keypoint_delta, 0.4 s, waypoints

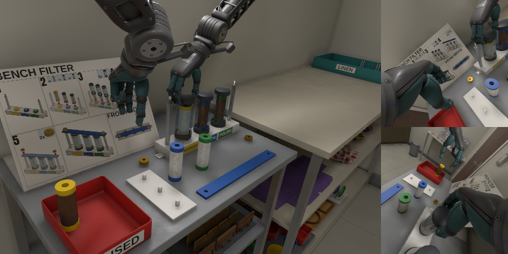R 10 311 839, 0 100 1, -74 0 -68, 52, tips 14 11 124, 24 79 126, 7 78 125, -10 40 66. L -109 270 601, 0 100 1, 57 0 -82, 54, tips 15 -13 125, 24 -81 126, 6 -81 126, -10 -40 66. Base. Camera 487, 4 44 90, 100 -9 0

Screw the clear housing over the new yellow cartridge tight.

R502502502501500449500499550t506545487i498475494m499480493r500500495 L501500500502500496497500503t500500500i500500500m500500500r500500500 B500500500
